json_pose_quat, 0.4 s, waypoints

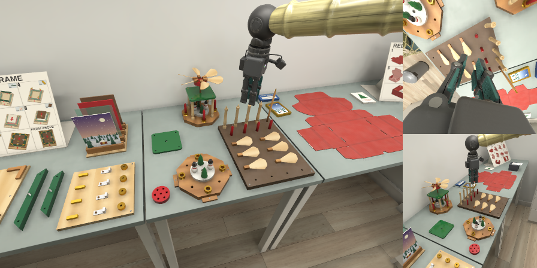R 756 -50 222, 0 1 -100, 94 -33 -1, 22. Camera 133 14 574, 74 13 -66, 17 -99 0
{"arm": {"position": [0.756, -0.050, 0.222], "rotation": [0.003, -0.815, -0.579, 0.000], "gripper": 0.022}}

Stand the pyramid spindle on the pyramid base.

{"arm": {"position": [0.893, -0.140, 0.229], "rotation": [0.000, -0.794, -0.608, -0.004]}}
